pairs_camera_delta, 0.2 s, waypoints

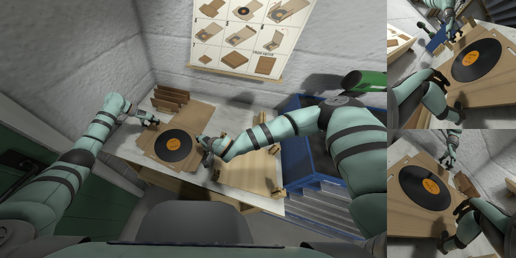R 38 87 621, -7 50 86, -52 -76 40, 28, tips 15 11 90, 13 67 91, 5 37 63. L -222 -16 698, 14 60 79, -99 13 7, 27, tips 15 -12 90, 13 -67 92, 5 -37 62. Base. Head 1 49. Camera 593, 0 -60 -80

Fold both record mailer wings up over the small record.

R: position x=+8 y=+3 z=-2 rotation rx=+0.2 ry=+0.0 rz=+0.2 grip=-1 thumb thumb_x=+0 thumb_y=+1 thumb_z=+0 index index_x=+0 index_y=+0 index_z=+0 middle middle_x=+0 middle_y=+0 middle_z=-1 | L: position x=-9 y=-3 z=+4 rotation rx=+0.1 ry=+0.0 rz=-0.2 grip=-1 thumb thumb_x=+0 thumb_y=-1 thumb_z=+0 index index_x=+0 index_y=+0 index_z=+0 middle middle_x=+0 middle_y=+0 middle_z=+0 | base forward=+0 left=+0 turn_left=+0.0
